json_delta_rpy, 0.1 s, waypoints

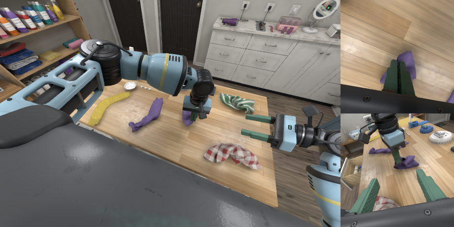R 464 -143 1017, 17 92 -34, 98 -18 -2, 68. L 493 52 917, 0 0 -100, -18 98 0, 3. Base. Head 22 52. Camera 140 28 1383, 57 23 -79, 37 -93 0

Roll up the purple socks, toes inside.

{"right": {"position": {"x": -0.1, "y": 1.0, "z": -1.0}, "rotation": {"roll": 0.0, "pitch": 0.4, "yaw": -0.3}}, "left": {"position": {"x": 3.0, "y": 3.8, "z": 40.9}, "rotation": {"roll": 0.1, "pitch": 2.8, "yaw": -7.4}, "grip": 0.00}, "base": {"forward": -0.1, "left": 0.1, "turn_left": 0.0}, "head": {"pan": -0.6, "tilt": 0.1}}
